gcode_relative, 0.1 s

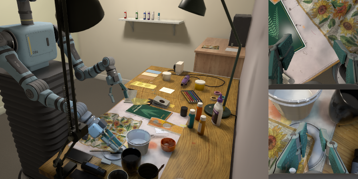R 658 -156 50, 71 15 -69, 35 -92 16, 25. L 487 177 105, 45 -22 -87, -56 -82 -8, 80. Camera 1060 -776 670, -41 81 -42, 89 45 1

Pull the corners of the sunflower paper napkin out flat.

T1 G91 G1 X-2.3 Y-0.3 Z3.3 A0.0 B0.0 C0.0 S32.2
